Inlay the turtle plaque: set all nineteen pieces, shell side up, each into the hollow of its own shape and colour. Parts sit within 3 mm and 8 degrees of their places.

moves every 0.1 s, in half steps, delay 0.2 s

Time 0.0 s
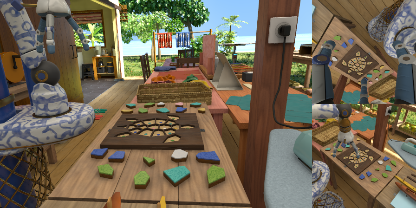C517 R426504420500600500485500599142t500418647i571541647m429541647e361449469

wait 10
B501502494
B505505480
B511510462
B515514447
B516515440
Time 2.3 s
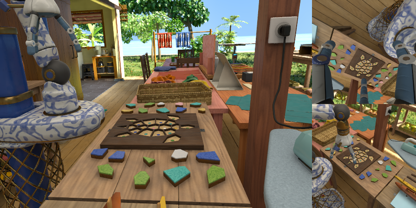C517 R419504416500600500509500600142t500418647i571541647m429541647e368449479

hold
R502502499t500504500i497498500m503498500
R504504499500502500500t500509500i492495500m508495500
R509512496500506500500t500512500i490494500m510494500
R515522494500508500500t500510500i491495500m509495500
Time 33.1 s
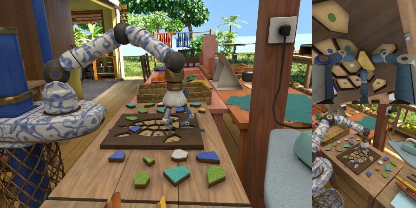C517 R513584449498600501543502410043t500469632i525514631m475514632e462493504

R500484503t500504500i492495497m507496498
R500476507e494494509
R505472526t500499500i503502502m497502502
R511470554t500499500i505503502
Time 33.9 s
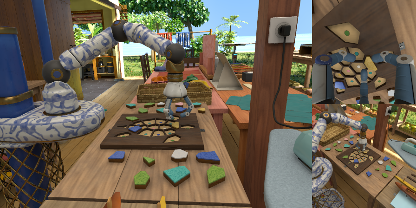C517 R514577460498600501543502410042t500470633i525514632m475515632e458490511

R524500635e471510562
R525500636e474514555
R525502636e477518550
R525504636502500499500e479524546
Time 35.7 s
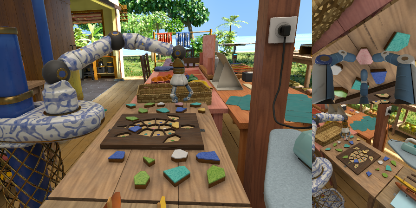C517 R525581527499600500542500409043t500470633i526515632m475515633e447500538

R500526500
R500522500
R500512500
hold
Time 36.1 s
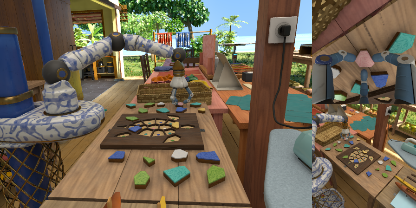C517 R525584527499600500542500409043t500470633i526515632m475515633e447502538

hold
Rt500504500i498499500m502499500
Rt500506500i496498500m504497500
hold
Rt500499500i499499500m500499500
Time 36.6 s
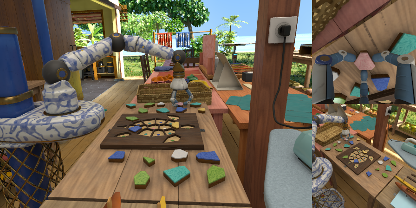C517 R525587527499600500542500409042t500471633i525515632m475515633e448502538

Rt500500499i498498499m503498498
Rt500503498i495497497m506497497
Rt500505498i494497497m506497497
Rm506497497
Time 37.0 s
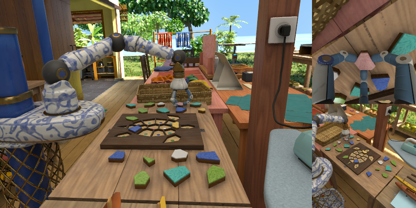C517 R525587527499600500542500409038t500473633i524513633m476513633e448502538

hold
hold
R500490500
R499478498
R495464494
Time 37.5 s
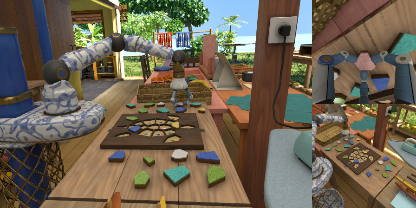C517 R525587527499600500542500409036t500474632i523513632m477513632e448502538

R491456482
R479454456
R466458428e484458489
R454472402e485460486
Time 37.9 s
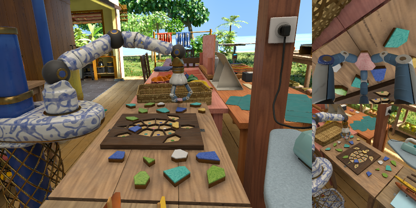C517 R524579524500600500542500409036t500474632i523513632m477513632e446498538

R446486381e490460477
R441494372e497460470
R440498370e502464463
R440500370e509470458
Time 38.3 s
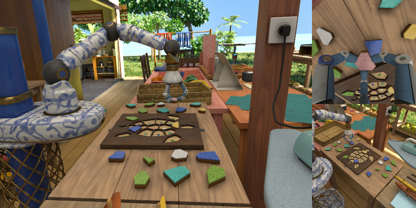C517 R514574502500600501542501409036t500474632i523513632m477513632e443489534

R439502368e514474452
R440502370e518478447
R440506373e521484442
R448512391
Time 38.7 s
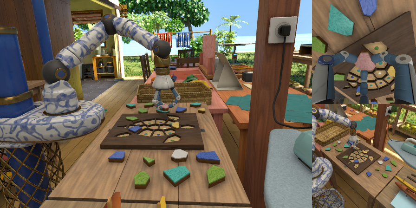C517 R502574475500600501542501409036t500474632i523513632m477513632e445482525

R460514410
R474516442
R486516471
R494512489
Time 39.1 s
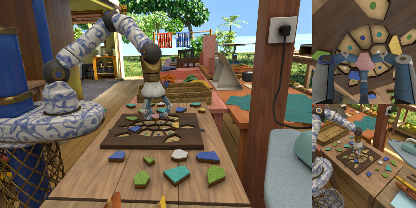C517 R493576453500600501542501409036t500474632i523513632m477513632e449479513

R499508498
hold
hold
hold
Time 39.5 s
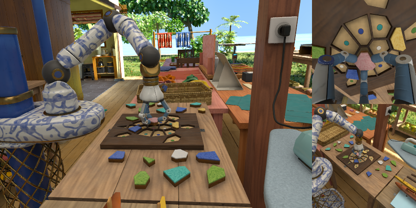C517 R491579451499600500542500409036t500474632i523513632m477513632e451479511

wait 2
R500508500
R500518500
R500520500
R500518500
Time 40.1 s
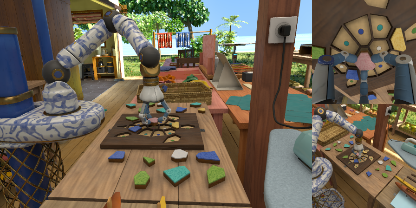C517 R492579451499600500542500409036t500474632i523513632m477513632e451480511

R500514500
R502510499
hold
R500500500502500499500
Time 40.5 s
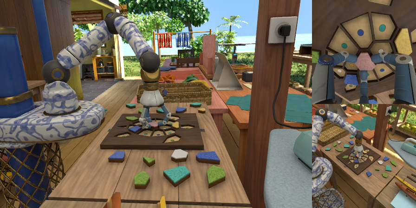C517 R492583451499600500542500409036t500474632i523513632m477513632e453481510

Rt500504498i495496497m505497498
hold
Rt500503498i496497498m503497498
Rt500501500i498499500m501499500
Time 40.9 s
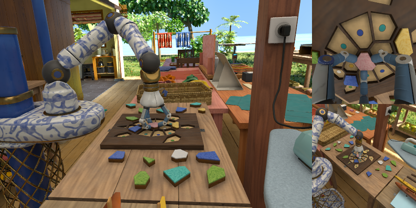C517 R492584451500600501542501409036t500474632i523513632m477513632e453481510

Rt500499500i500501500m499500500
Rt500499500i501501500m499501500
Rt500498500i502501500m498501500
Rt500498500i502501500m498502500
Rt500497500i503502500m498502500
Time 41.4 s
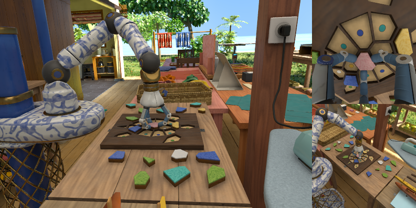C517 R492584451500600501542501409038t500473633i524513632m476513632e453481510

Rt500498500m498502500
hold
hold
Ri499500500m499500501
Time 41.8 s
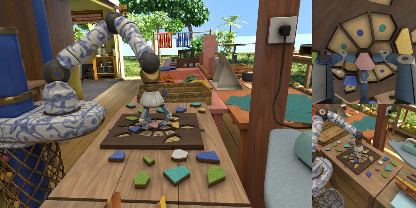C517 R492584451500600501542501409043t500471632i526515632m475515632e453481510

R500496500e500504507
R500490500
R502480503
R510472507500496500500
R531470524500486500500t500499500i501500500
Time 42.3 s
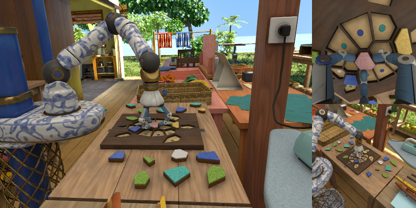C517 R492583451500600501542501409045t500470632i526515632m473515632e453482510

R552472543500476500500
R577480562500464500500i501500501
R592490573500456500500e512526519
R601496582500452500500
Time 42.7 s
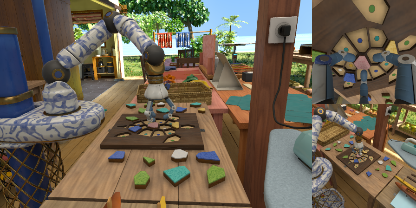C517 R498577456500600501550501414045t500469632i527515632m473515633e451480512

R604500585500452500500
R604500582500452500500
R605500584502450499500
R605504584502450499500
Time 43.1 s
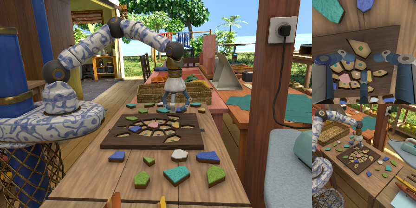C517 R518576473499600500576501435046t500469632i527515633m473515633e454487515

R601508582500452497500e546574478
R590514570500458497500
R572518556503466498500
R546520535503478498500
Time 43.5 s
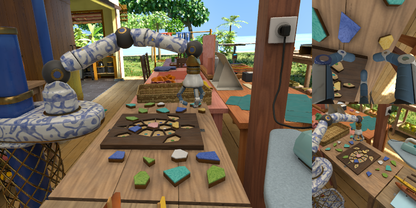C517 R539576491498600499594501466046t500469632i527515633m473515633e463500512

R525520516503490498500
R510514507
R504510502
hold
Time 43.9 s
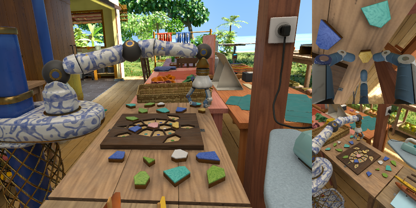C517 R550580500499600499598501483046t500469632i527515633m473515633e469513505

hold
hold
hold
hold
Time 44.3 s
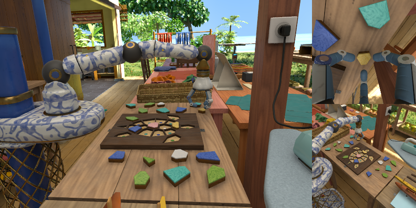C517 R550582500499600500598501483046t500469632i527515633m473515633e470514504

R499510498497498500500i499500500m501500500
R500518497t500502499i496498498m504498498
R502522499t500501500i498499500m502499500
R500522500i498499499m501499499
R500514500t500502499i496498498m503498499
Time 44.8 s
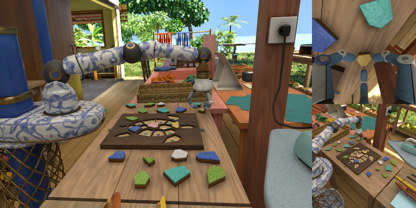C517 R550584500499600499599500484043t500470632i525514632m475515632e470514505

R500504500t500501500i499500500m500500501
Ri501501501m499501501
hold
Rt500503501i499499501m502499501
Rt500505500i496498500m504498500
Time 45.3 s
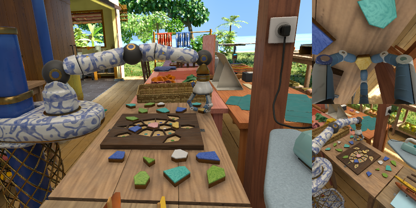C517 R550587500499600499599500483040t500471632i524514632m476514632e470516505

Rt500505500i496497500m504497500
Rt500499500i498499500m500499500
Rt500501499i498498498m503498498
Rt500503498i495497497m506497497
Rt500505498i494497497m507497497
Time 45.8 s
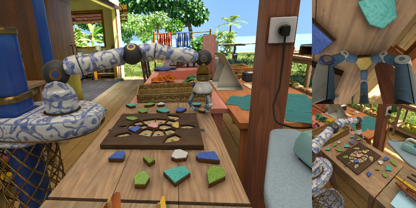C517 R550587500499600499599500483036t500474633i522513633m477513633e470516505

Rt500504498m506497497
hold
hold
R500490500
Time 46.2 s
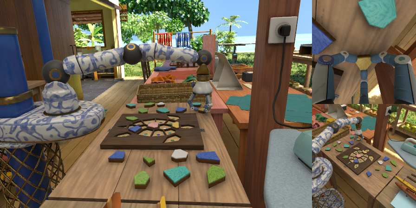C517 R550587500499600499599500483034t500474632i522513632m478513632e470516505

R497478500
R492464496
R484456489
R462452473500498500500
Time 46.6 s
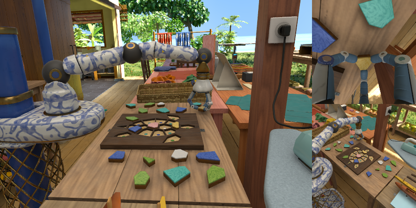C517 R550584500499600499599500483034t500474632i522513632m478513632e470514505

R435458454e458414544
R406470438500496500500e446406545
R390486427e442410533
R378496421498496501500e443416518
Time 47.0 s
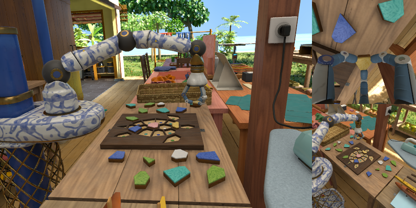C517 R540575493500600500599500485034t500474632i522513632m478513632e464501511

R377498420500496503500e448426501
R380500420498496504500e453436490
R379500418497496502500e457440482
R379504418498496501500e461446474
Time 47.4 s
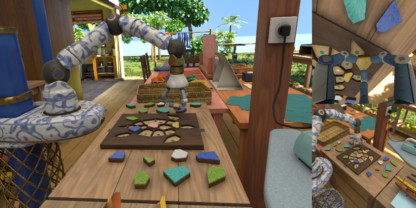C517 R516574476501600500599499488034t500474632i522513632m478513632e452483515

R382506419500496503500e466454468
R398512431498496504500e476468468
R418514444e484476472
R448516464498498501500e496490481
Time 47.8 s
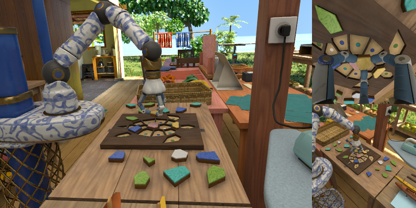C517 R492575459500600500600500491034t500474632i522513632m478513632e443470509

R473516480
R490514493
R498508497
hold
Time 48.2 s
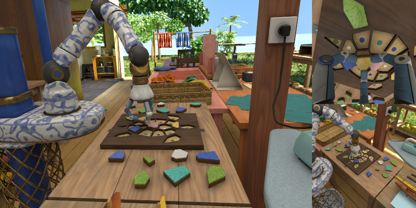C517 R482578452500600499600500492034t500474632i522513632m478513632e441467504

Ri495496497m504496497
R500500500
hold
hold
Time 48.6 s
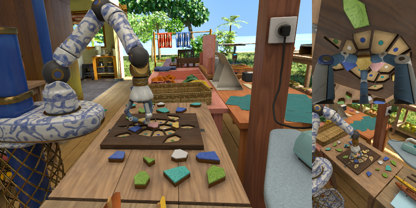C517 R482579452500600499600500492034t500474632i522512632m478512632e442468504

hold
R500508500501500502500
R497518500
R499520498
R500518500
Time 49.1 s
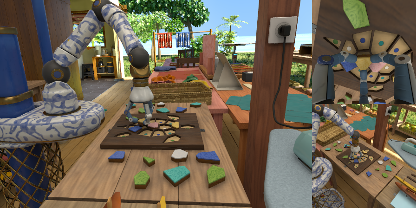C517 R482580452499600499600501492034t500474632i522512632m478512632e442468504

R500514500
R500510500
R500506500
hold
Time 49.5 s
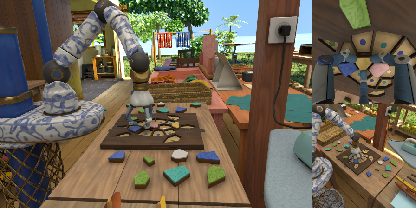C517 R482584452499600499600501492034t500474632i522512632m478512632e445470503

hold
R500500500
hold
Ri496497498m505498498
hold
Rt500502499i498498499m503498499
Rt500501500i499500500m500499500
Rt500499500i501500500m499500500
Rt500498500i501501500m498501500
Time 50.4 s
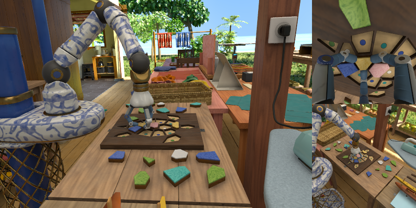C517 R482584452499600499600501492034t500474632i522512632m478512632e445470503

Rt500498500i502501500m498501500
Rt500497500i502501500m497501500
Rt500493503i507504503m494504503
Rt500493504i508505504m493505504
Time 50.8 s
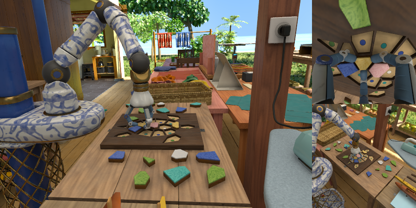C517 R482584452499600499600501492038t500472632i523513632m476513632e445470503

Rt500493503i508505504m493505504
Rt500499501i508505504m496503502
R501500502i508506505m500501500
R500494500i502502501m501499499
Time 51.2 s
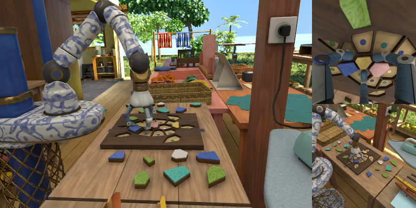C517 R482584451499600499600501492052t500464635i527515633m469518635e445470503

R498486501i498499499
R498476504t500501499i497498498
R499470516m501500500
R500468543m501500500
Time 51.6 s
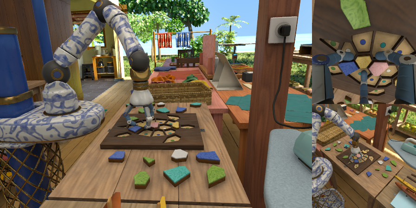C517 R482582452499600499600501492054t500466635i531518636m470517635e444469503

R498474577i499499500
R497482612e444482559
R496492638501498502500e442488569
R496502648e443496568
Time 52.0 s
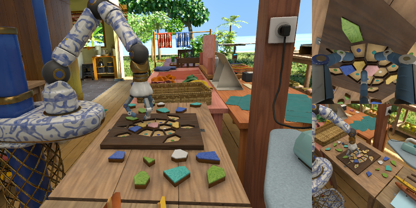C517 R481576463499600499600501492052t500466634i530517635m471517635e436465508

R496508641e448502561
R495514624502500499500e458508551
R497516592e473508538
R498518557
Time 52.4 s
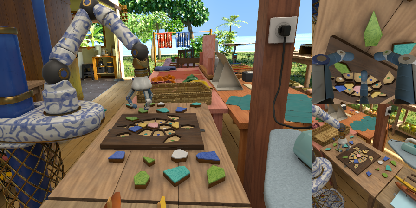C517 R479576493499600499600501493052t500466635i530517635m471517635e424464522

R499516526
R500512507
R501506502
hold
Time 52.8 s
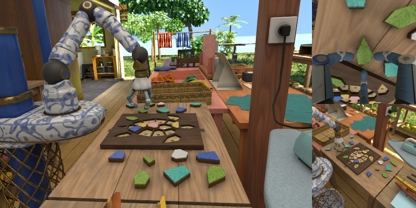C517 R479580504499600499600500493052t500466635i530517635m471517635e420466528

hold
hold
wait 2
R498510501
R498522501
